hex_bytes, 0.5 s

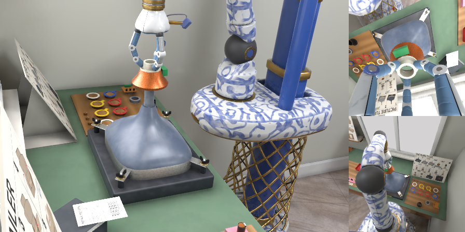R -35 383 1061, 1 100 -1, -47 0 -88, 34, tips 0 -25 146, 21 12 146, -22 13 146. Base. Camera 711, 4 46 89, 100 -8 0

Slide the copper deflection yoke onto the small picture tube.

7FF7F3ACF8048017E4DDD800800800800800800800800800800800800
